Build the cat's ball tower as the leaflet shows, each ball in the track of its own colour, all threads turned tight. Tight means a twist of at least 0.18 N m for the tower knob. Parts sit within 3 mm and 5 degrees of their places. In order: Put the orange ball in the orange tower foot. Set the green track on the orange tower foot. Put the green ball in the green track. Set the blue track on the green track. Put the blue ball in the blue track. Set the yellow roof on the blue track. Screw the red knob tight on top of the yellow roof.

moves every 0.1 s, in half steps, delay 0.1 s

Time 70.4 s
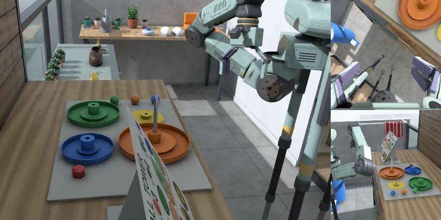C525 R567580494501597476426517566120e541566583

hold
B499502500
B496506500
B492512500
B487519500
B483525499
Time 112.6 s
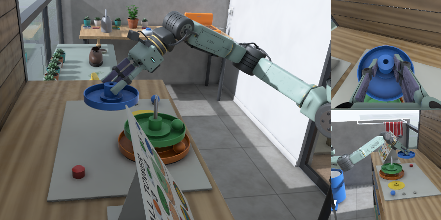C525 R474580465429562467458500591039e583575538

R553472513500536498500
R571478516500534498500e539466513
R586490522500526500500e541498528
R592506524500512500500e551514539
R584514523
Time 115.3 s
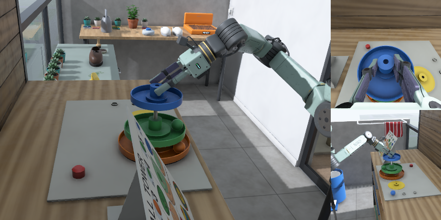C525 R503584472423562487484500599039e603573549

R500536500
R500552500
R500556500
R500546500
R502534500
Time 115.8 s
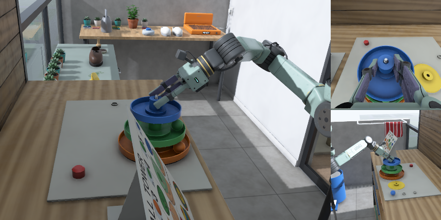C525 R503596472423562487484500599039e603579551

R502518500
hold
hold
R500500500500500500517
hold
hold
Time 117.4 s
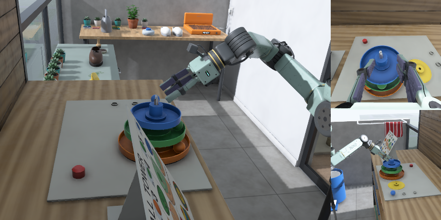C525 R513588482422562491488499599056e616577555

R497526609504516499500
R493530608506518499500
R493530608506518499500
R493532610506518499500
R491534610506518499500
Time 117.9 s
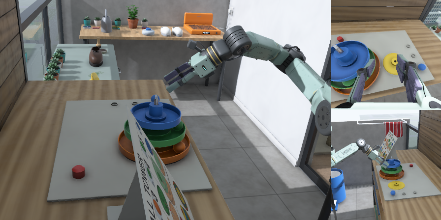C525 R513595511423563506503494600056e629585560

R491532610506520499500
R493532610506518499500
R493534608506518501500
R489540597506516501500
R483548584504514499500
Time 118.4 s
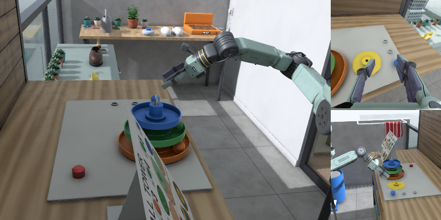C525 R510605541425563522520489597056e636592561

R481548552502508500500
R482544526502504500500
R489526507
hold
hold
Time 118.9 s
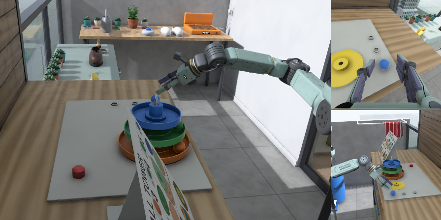C525 R506615551427563527525487596056e635596561

hold
R500500500
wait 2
R494514503
R485530504
R483538504
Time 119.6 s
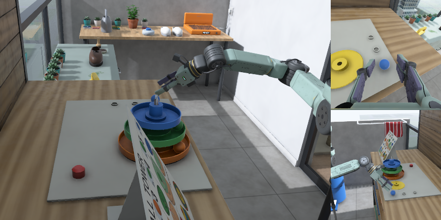C525 R505618551427563527525487596056e634598561

R483540506
R485534506
R487526504
R494516501
hold
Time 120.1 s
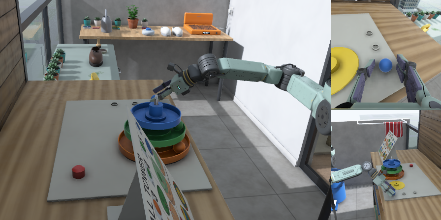C525 R501626552427563527525487596056e632602561

hold
hold
hold
R500500500500500500473
hold
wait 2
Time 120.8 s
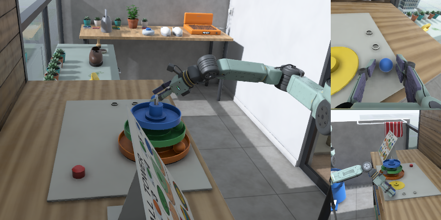C525 R501626552427562527525487596046e632603561

hold
R500500500
hold
R500500500500500500492
R500488500
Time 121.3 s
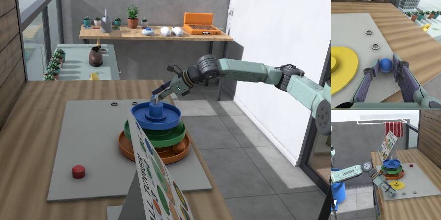C525 R501626552427562528525487596034e632603561

R500466498500498500500
R502446484500492500500
R505434466500482498500e504456499
R508438453500472498500
R509452445500466498500
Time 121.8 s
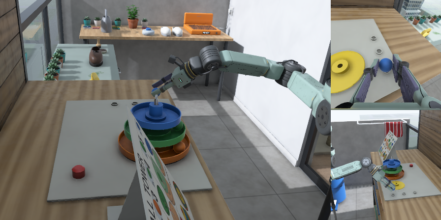C525 R502614547425563521516486598034e633595561

R508466439500464498500
R509472437500466498500
R510472439500466498500
R510472439500464498500
R510474439500464498500
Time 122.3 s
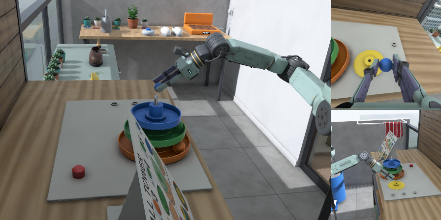C525 R505604531424564496483486598034e633593561

R508474441500466498500
R510472439500464498500
R510472441500464498500
R510472439500464498500
R510472439501466496500
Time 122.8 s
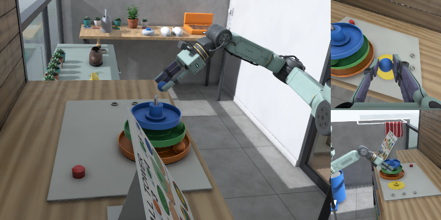C525 R508597514430566472452486587034e627594560

R510472439501466496500
R510472441500466498500
R512472441500464498500
R512472439500464498500
R510478439500466498500
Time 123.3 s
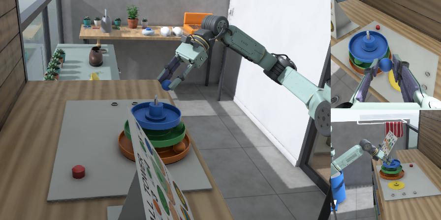C525 R511589498445568452426487566034e616593558

R508488439500468498500
R503506448500474498500
R498526467500486498500
R496528483498494500500
hold
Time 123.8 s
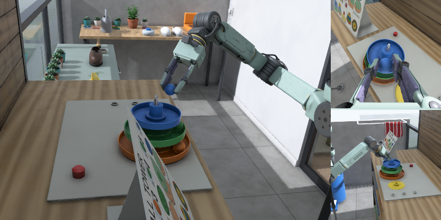C525 R512590485458569441413488548034e607595556

R500502500500500500500
hold
hold
hold
R498516498
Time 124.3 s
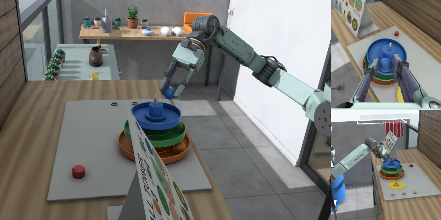C525 R512591485458569441413488548034e607595556

R497532494
R495538491
R497534494
R497528496
R497522496
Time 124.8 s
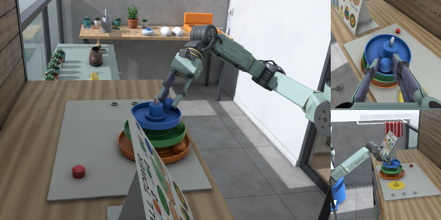C525 R511600483458569441413488548034e608600556

hold
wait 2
R500500500
hold
hold
R500500500500500500510
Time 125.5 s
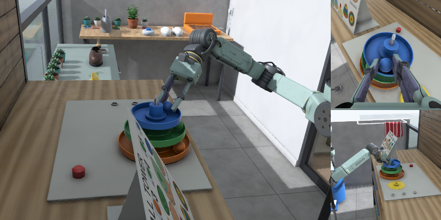C525 R511601483458569441413488548034e608601556

R500500500500500500509
hold
hold
R505488507
R510468517500502500500
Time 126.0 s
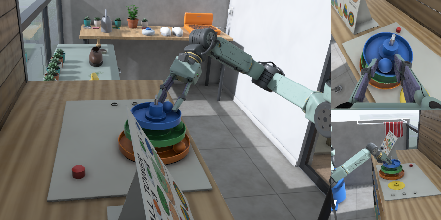C525 R511600483458569441413488548043e608600556

R514458532498512500500
R518462549498524498500
R515476556498532498500
R511492556496536497500
R509506552496536499500
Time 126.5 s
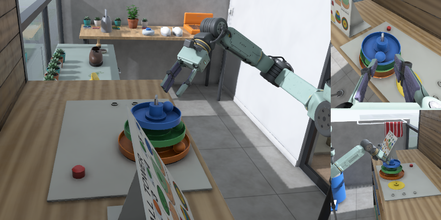C525 R514592496446568451426490567043e619595559

R507514549498536500500
R507516549498538498500
R505514549496538497500
R505514549496536497500
R507516551496538497500
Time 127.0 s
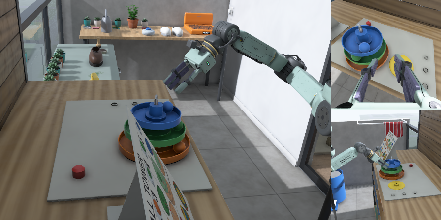C525 R516596509433568470453493588043e633592561

R507516551498538498500
R507514549498536500500
R507514549496536497500
R507514549496538497500
R507516549498538498500
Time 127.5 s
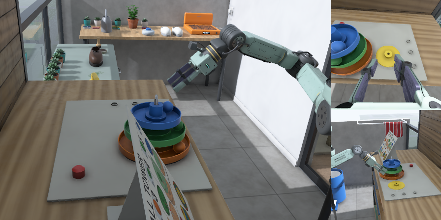C525 R518600523428569493487497599043e642587560

R507516549498536498500
R509514552498536500500
R509516550496538499500
R505522549496538497500
R499534550498536498500
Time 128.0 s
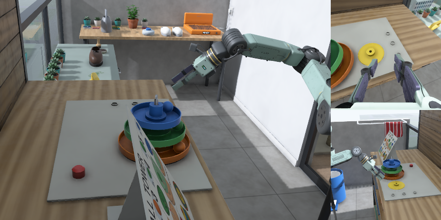C525 R520605537430570516522500598043e645582559

R494542542498528498500
R490546527498516498500
R488536513500506500500
hold
R500502500
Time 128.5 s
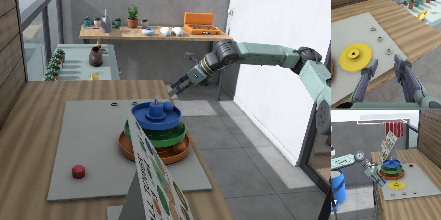C525 R518614543433570525535500594043e643584560

hold
hold
B501502500
B505508500
B510517500
B514526501
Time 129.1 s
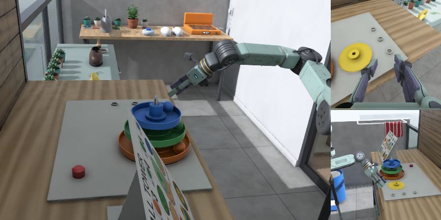C525 R517614541433570525535500594043e641584557

B517533501
B519536500
B520535500
B519533500
B516529501
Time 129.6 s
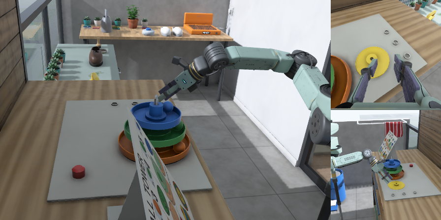C525 R504614525433570524535500594043e628584540

B511521501
B506512500
hold
hold
hold
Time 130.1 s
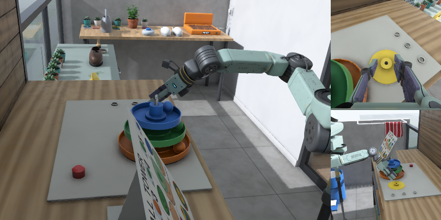C525 R499614517433570525535500594043e623584534

hold
hold
R494516503500500500513
R487530506
R483540508
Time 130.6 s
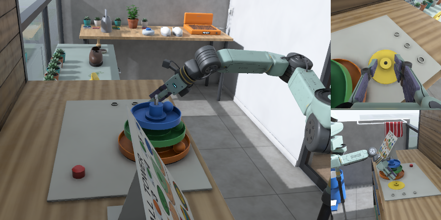C525 R498617518433570525535500594047e622586535

R485538506e487514504
R487534504e488508502
R490528503e492512503
R494518501
R498504502
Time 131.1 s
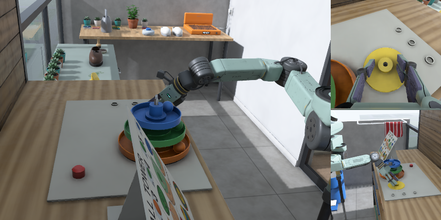C525 R494626519433570524535500594056e620589535

hold
hold
hold
R500500500500500500474
hold
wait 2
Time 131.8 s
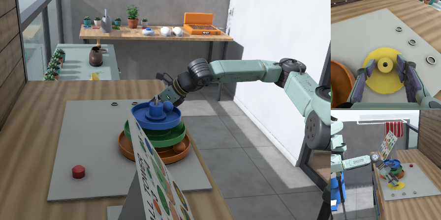C525 R494626519433570525535500594049e620589535

hold
hold
hold
hold
R500488500500500500490
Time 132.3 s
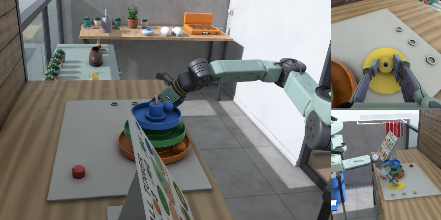C525 R494625519433570525535500594037e620589535

R500464498
R501432492500496500500
R502408484500492500500
R505398476500488500500
R507396467500482500500
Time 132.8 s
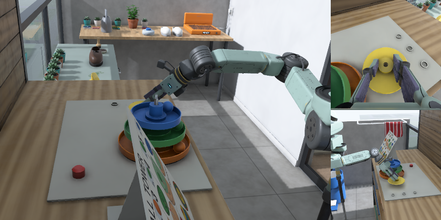C525 R495609517432570522531500595037e620580534

R507396461500480500500
R506394458500478500500
R507406450500474500500
R510426439500468500500
R514452427500466500500
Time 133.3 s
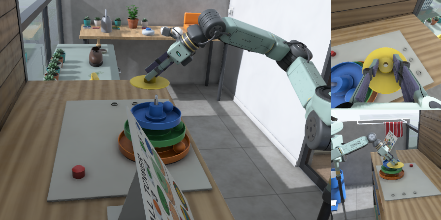C525 R497582505429571507510500600037e618572532

R516472413500466500500
R517494405500474500500
R518510398500486500500
R516516411
R513514433
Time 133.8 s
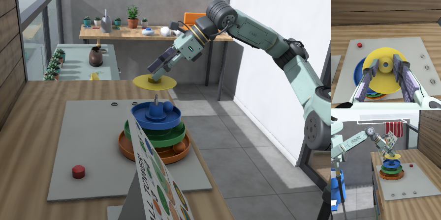C525 R502579480430571492488499599037e614570531

R508510459
R502504484
hold
hold
hold
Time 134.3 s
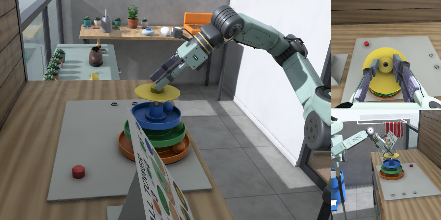C525 R503581473430571492488500599037e613568530

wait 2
R500502500
R500506500
R500508500
R500510500
R500512500
R500512502
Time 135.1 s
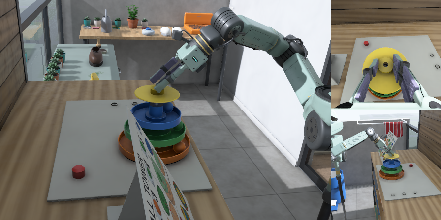C525 R503583473430571492488500599037e613569531

R500510502
R500510500
R502512498
R502512500
R500510500
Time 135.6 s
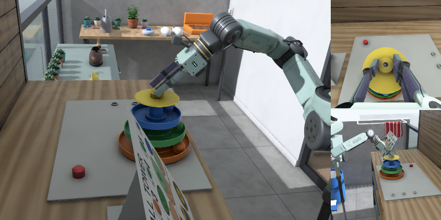C525 R503586473429570492488500599037e614571531

R500512502
R500516502
R500514502500500500500
R502512502
R502512502
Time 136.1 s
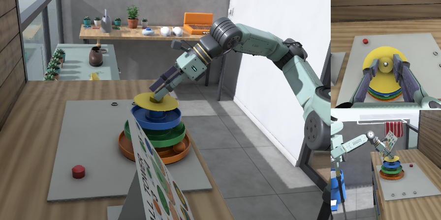C525 R503589472429570491487500599037e614572532

R502510502
hold
hold
R500500500500500500500
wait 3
R500500500500500500519
hold
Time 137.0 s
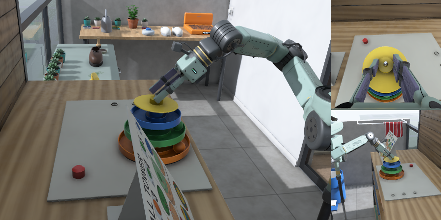C525 R503590472429570491487500599037e615573532

hold
hold
hold
hold
R502498500
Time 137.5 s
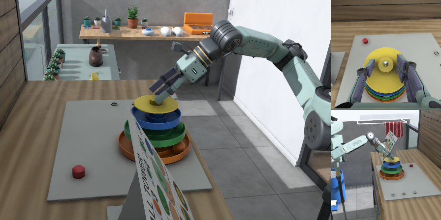C525 R503590472429570491487500599056e615573532

R508480503502500498500
R510462501503498496500
R493462493505488491500
R468476481510478483500
R447498475515474482500
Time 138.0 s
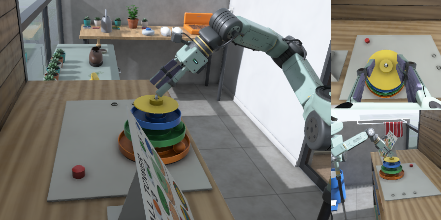C525 R501583471435575488479497598056e609568530

R435518471515472482500
R433528471515472480500
R433528471515472480500
R436528467515472482500
R440528466515472482500e403510454
